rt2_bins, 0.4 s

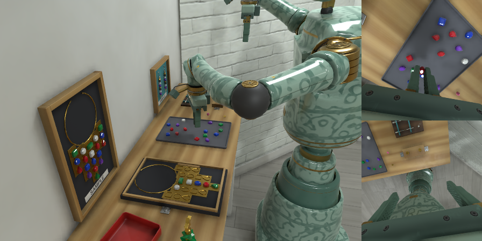R 334 -101 300, 0 0 -100, 0 -100 0, 110. L 476 225 56, 0 0 -100, 40 -92 0, 11. Base. Camera 301 1080 558, 23 -84 -49, -97 -25 -4

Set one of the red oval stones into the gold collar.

0 128 128 128 128 128 128 0 121 211 131 128 128 99 241 128 128 128
